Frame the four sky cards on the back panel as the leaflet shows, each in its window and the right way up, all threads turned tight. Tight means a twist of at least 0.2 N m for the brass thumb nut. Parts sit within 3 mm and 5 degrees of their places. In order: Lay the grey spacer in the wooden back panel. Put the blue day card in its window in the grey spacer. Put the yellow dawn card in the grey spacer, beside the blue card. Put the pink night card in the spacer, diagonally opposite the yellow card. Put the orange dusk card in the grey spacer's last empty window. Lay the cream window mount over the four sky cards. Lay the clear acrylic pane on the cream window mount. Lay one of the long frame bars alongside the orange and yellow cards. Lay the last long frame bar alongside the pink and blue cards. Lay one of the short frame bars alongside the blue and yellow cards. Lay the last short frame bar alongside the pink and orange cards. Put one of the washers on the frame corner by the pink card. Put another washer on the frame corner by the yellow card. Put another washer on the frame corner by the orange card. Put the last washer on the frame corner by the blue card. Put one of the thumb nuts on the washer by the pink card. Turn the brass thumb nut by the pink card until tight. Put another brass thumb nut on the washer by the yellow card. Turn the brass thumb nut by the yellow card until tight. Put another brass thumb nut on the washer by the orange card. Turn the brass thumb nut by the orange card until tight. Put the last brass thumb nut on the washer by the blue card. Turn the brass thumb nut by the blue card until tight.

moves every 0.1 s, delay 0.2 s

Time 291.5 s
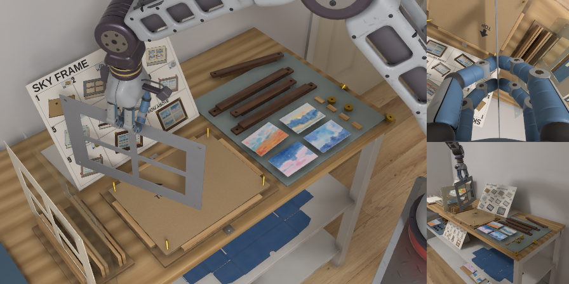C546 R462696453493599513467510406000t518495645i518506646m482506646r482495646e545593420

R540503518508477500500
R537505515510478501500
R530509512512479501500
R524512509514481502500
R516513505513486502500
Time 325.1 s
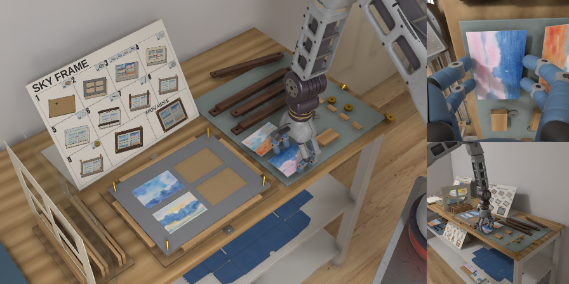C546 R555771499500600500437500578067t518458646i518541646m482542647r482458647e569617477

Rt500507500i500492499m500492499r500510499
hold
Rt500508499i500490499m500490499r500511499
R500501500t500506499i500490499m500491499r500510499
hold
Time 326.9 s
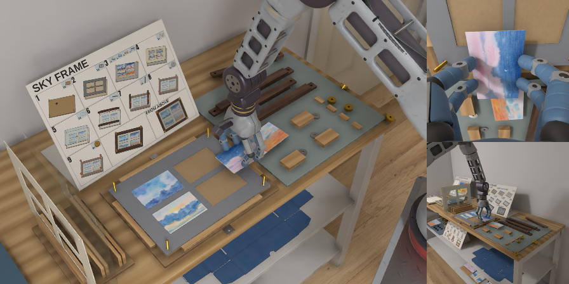C546 R520764496500600500437500578055t518464646i518536646m482536646r482462646e551617464

R455511496
R469508497
R485504499
R496501500
hold
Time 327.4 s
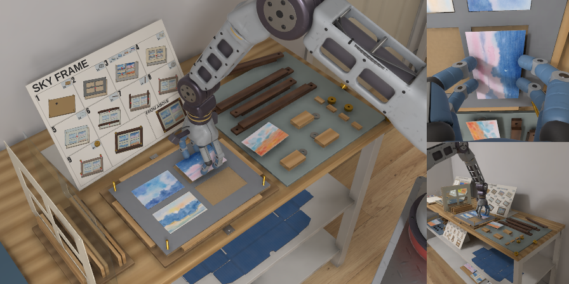C546 R493769493500600500437500578055t518464646i518536646m482536646r482462646e538630459

R500500500
R500501500
R499504501
R498507501
R499506501
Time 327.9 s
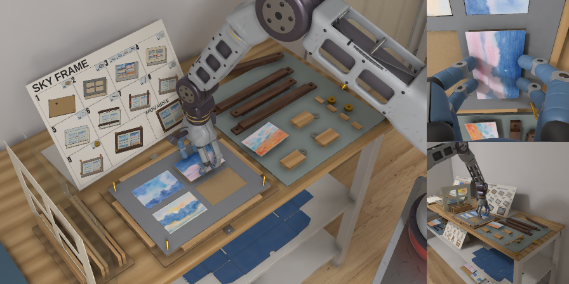C546 R492769493500600500437500578055t518464646i518536646m482536646r482462646e537631459

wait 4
Rt500504500i500492499m500492499r500509499
Rt500500501i500498500m500498500r500504500
Rt500495500i500504500m500504500r500499500
Rt500494500i500506500m500506500r500497500
Ri500506500m500506500r500496500
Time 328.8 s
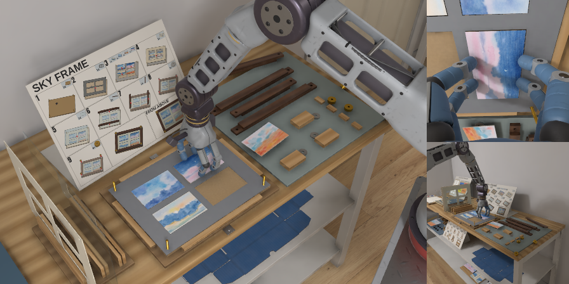C546 R492771493500600500437500578055t518464646i518536646m482536646r482461646e537633459

hold
hold
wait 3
R500495500
R500487500
R500481500
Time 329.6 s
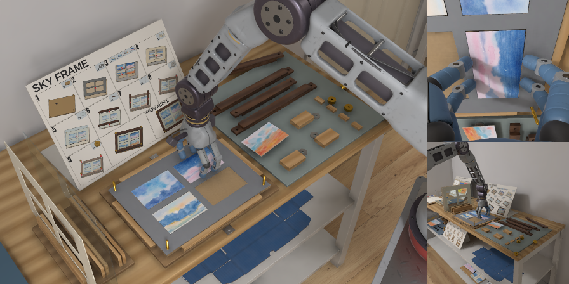C546 R492771493500600500437500578067t518458647i518542646m482542646r482458646e537632459

R499482500
R500488500
R500494500
hold
hold
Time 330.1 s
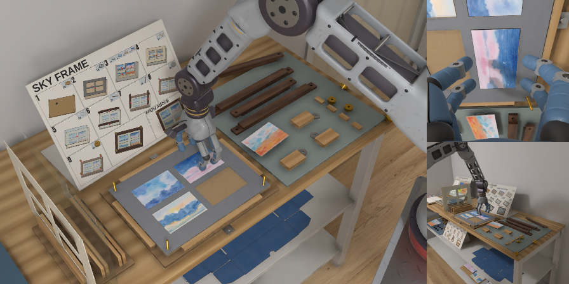C546 R492764493500600500437500578067t518458647i518542646m482542646r482458646e539627458

R512500506500499499500
R526499513
R541497521500498500500
R550497525500497500500
R555497527500497500500
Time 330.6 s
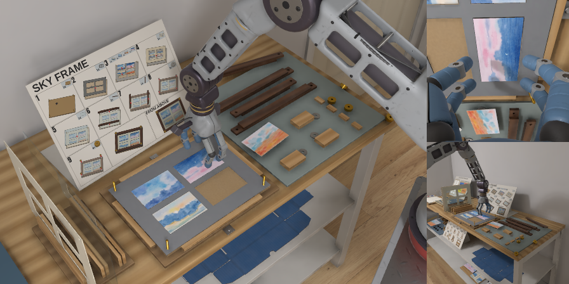C546 R497763496501600500436500577067t518458647i518542646m482542646r482458646e541625460

R555497527500497500500
R555496527500497500500
R552497526500497499500
R540498520
R526499513500499500500
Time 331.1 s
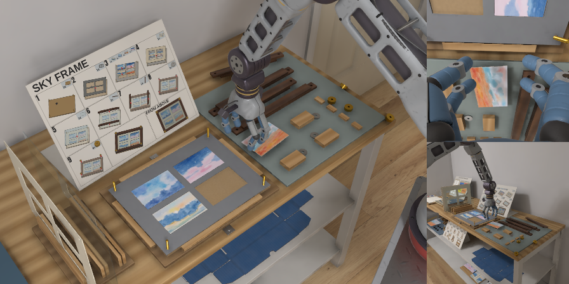C546 R525761510500600500432500573067t518458647i518542646m482542646r482458646e558619471

R513499506500499500500
hold
R500500500
hold
R500502500
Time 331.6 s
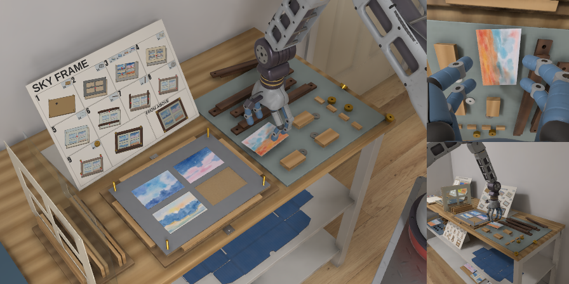C546 R538760516500600500430500572067t518458647i518542646m482542646r482458646e566617475

R499510501
R499518502
R499520502
R500517501
R500514501
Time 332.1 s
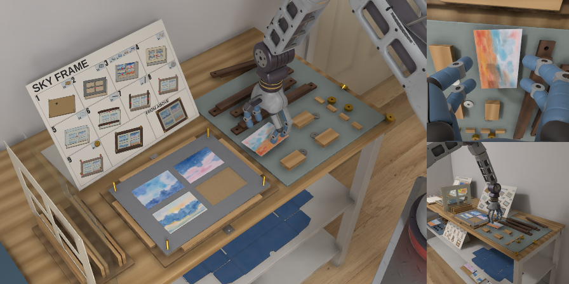C546 R538765517500600500430500572067t518458647i518542646m482542646r482458646e564620477

R500512500
hold
R500502500
hold
hold
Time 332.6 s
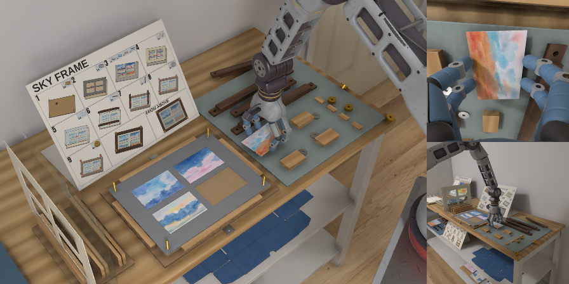C546 R538771517500600500430500572067t518458647i518542646m482542646r482458646e563626479

Ri500498500m500498500
Ri500495500m500495500
R500500500
Rt500502500i500498500m500498500r500503500
Rt500506500i500494500m500494500r500508500
Rt500508499i500491499m500491499r500511499
Rt500509499i500489499m500489499r500512499
Rt500507499i500490499m500490499r500511499
hold
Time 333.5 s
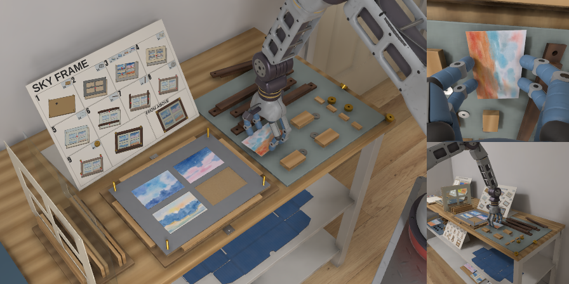C546 R538771517500600500430500572058t518462646i518536646m482536646r482462646e563626479

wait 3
R497495495
R491490488500501500500
R481488476500502500500
R474491465500502500500
R469494457500502500500
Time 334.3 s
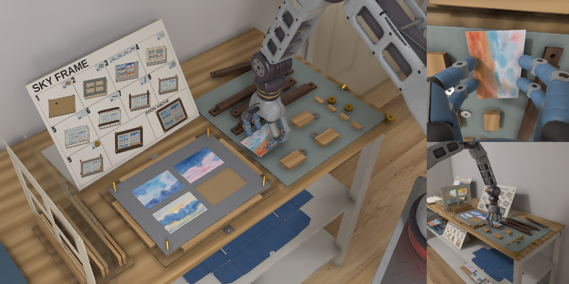C546 R536769515500600500431500572055t518464646i518536647m482536647r482462646e562623477

R468496456500502500500
R468499456500503500500
R468502457
R469505458499502500500
R472507462499502500500
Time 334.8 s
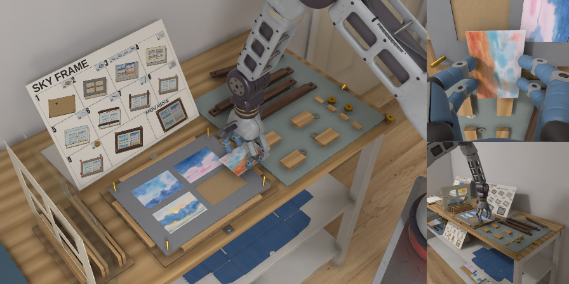C546 R522766496500600501433500575055t518464646i518536647m482536647r482462646e550618464

R479506471500502500500
R486505481
R493503490
R497501497499500501500
R500500500
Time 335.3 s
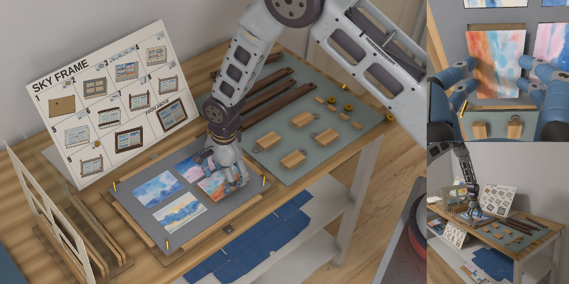C546 R508769476501600501436500577055t518464646i518536647m482536647r482462646e539620453

hold
hold
R500504501
R500507502500501500500
hold
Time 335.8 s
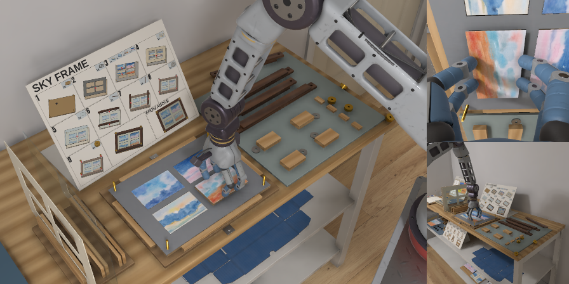C546 R507769475500600500436500577055t518464646i518536647m482536647r482462646e539620453

R500501501
hold
hold
hold
hold
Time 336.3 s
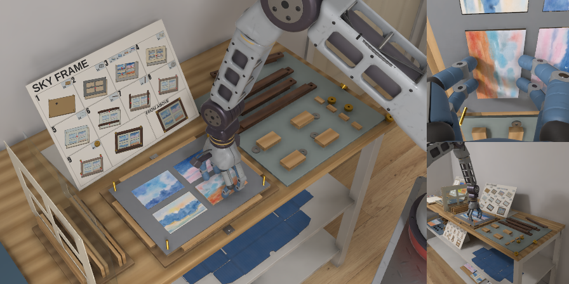C546 R507771476500600500437500578055t518464646i518536647m482536647r482462646e539622454

R499500500500499500500
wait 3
Rt500504500i500492499m500492499r500510499
Rt500500501i500497499m500498499r500505499
Rt500495500i500504500m500504500r500499500
Rt500494500i500506500m500506500r500497500
Ri500507500m500507500r500496500
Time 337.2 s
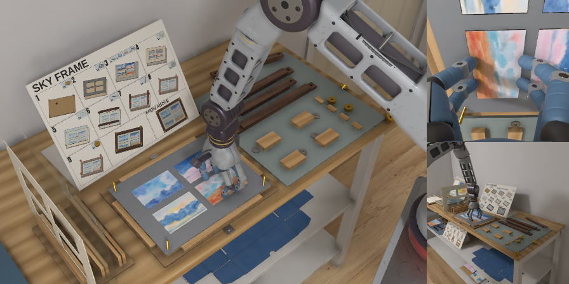C546 R507771476500600500436500577055t518464647i518536647m482536647r482462647e538622453

Ri500504500m500504500
Rm500501500
hold
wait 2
R500495499
R500487499
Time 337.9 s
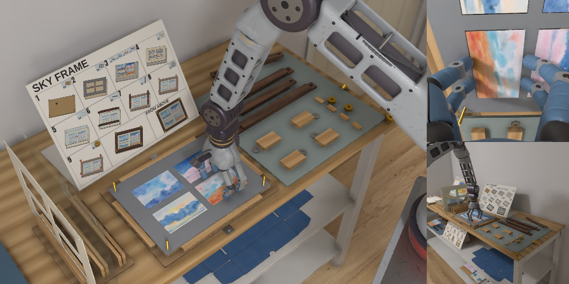C546 R507771476500600500436500577067t518458647i518542646m482542647r482458646e538622453

R500482500
R500483500
R500487500
hold
hold
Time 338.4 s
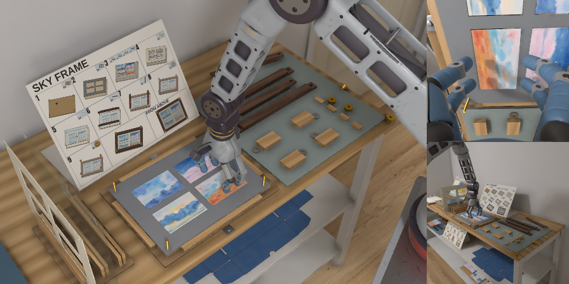C546 R507764476500600500436500577067t518458647i518542646m482542647r482458646e541617452

R500500501
hold
hold
R500508500
R500516500
R500517500
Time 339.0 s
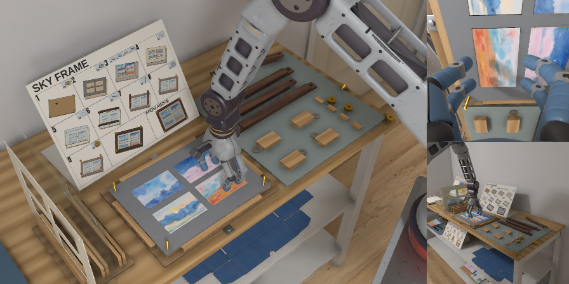C546 R507763476500600500436500577067t518458647i518542646m482542647r482458646e541616451

R500512500
R500509500
R500508500
hold
hold
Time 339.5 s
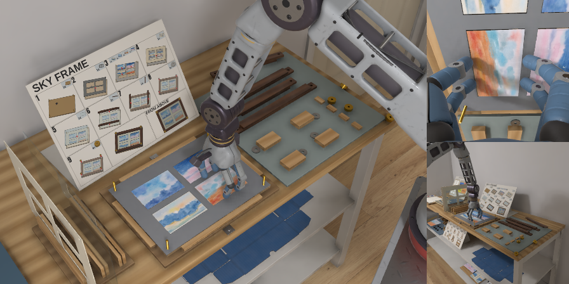C546 R507771476500600500436500577067t518458647i518542646m482542647r482458646e539621453

hold
Rt500504500i500496500m500496500r500504500
Rt500505500i500495500m500495500r500505500
Rt500505500i500495500m500495500r500505500
Rt500505500i500495500m500495500r500505500
Rt500501500i500498500m500498500r500502500
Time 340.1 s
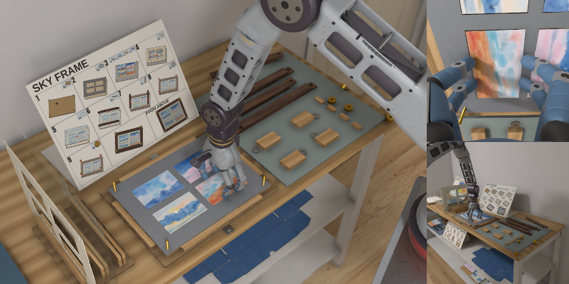C546 R507771476500600500436500577060t518462647i518539646m482538647r482462646e538622453

Rt500505499i500493499m500493499r500507499
Rt500507499i500491499m500491499r500509499
Rt500501500i500499500m500499500r500500501
Rr500498501
hold
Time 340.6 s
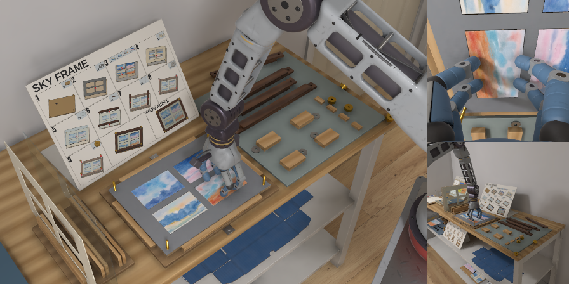C546 R507771476500600500436500577044t518470646i518530646m482530646r482470646e538622453

Rr500499500
hold
hold
Rt500496500i500503500m500504500r500496500
Rt500493500i500507500m500507500r500493500
Rt500492500i500508500m500508500r500492500
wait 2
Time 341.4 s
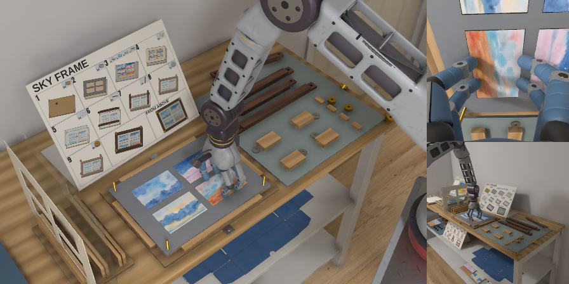C546 R507771476500600500436500577057t518463646i518536646m482536646r482464647e538622453

hold
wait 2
R500495500
R500487500
R500481500
R500482500
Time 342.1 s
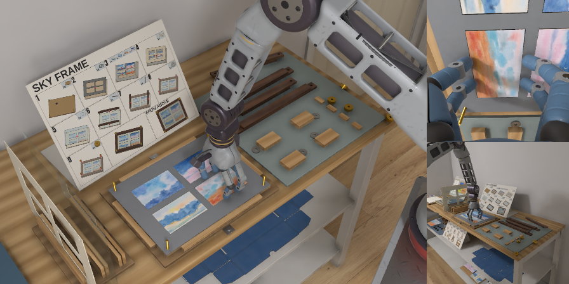C546 R507770476500600500436500577067t518458646i518541646m482541646r482459647e539622453

R500487500
hold
hold
hold
R491491497500494499500t500504500i500496500m500496500r500503500
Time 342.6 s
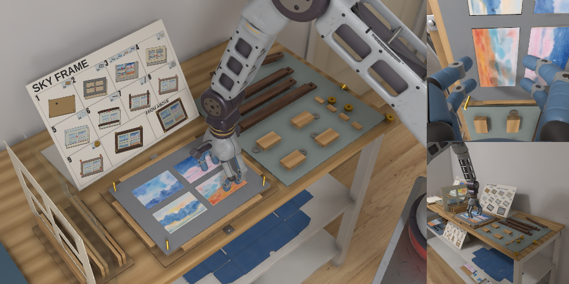C546 R507763476500600500436500577067t518458646i518542646m482541646r482459647e541616451

R482481493500486499500t500507500i500493500m500493500r500507500
R472471489500479500500t500510500i500490500m500490500r500510500
R467465487500473500500t500511500i500489500m500489500r500511500
R462460486500470500500t500511500i500489500m500489500r500512500
R461459485500469500500t500511500i500488500m500488500r500512500
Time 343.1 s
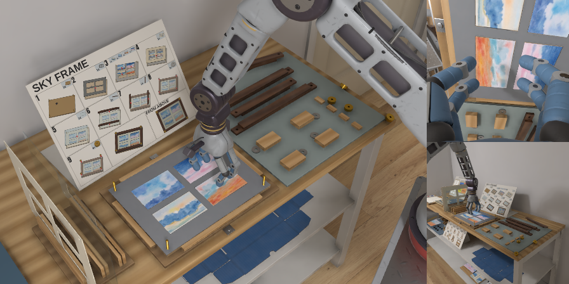C546 R502758474501600500427500568057t518463647i518537646m482537646r482463647e541612447

R461459485500469500500t500510500i500488500m500488500r500512500
R461459485500469500500t500503499i500496499m500496499r500505499
R461460485500469500500t500506498i500492498m500492498r500509497
R461460485500469500500t500502500i500499500m500498500r500502500
R461459485500469500500t500500501m500499500r500501500
